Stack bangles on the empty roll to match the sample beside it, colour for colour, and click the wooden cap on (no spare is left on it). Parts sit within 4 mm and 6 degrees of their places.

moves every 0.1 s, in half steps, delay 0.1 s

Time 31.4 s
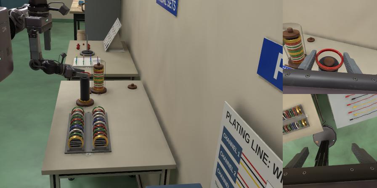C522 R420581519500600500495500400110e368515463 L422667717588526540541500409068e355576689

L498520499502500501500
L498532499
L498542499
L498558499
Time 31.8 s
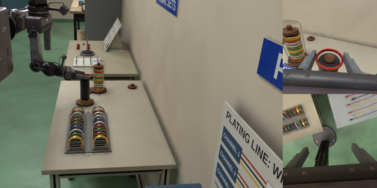C522 R420581519500600500495500400110e368515463 L422672717588527540541501409068e357580689

L498572499
L497586497e522592479
L497594497
L496588499
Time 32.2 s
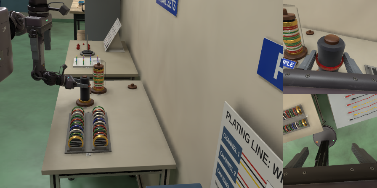C522 R420581519500600500495500400110e368515463 L423688718588526539541500409068e363596686

L497574497
L497556497
L497536497500500500518
L497516497
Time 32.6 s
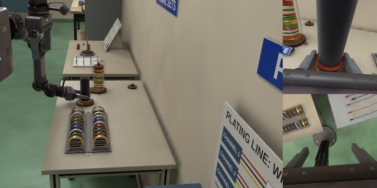C522 R420581519500600500495500400110e368515463 L422705718588526540541500409068e364614679

hold
hold
hold
hold
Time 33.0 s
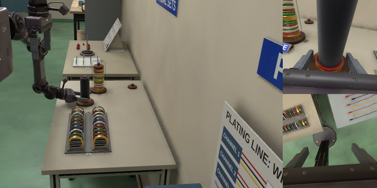C522 R420581519500600500495500400110e368515463 L422707718588526539541500409086e364616677

L500498497
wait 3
L472486487500498500500
L448474476496496502500
L446472477487492507500
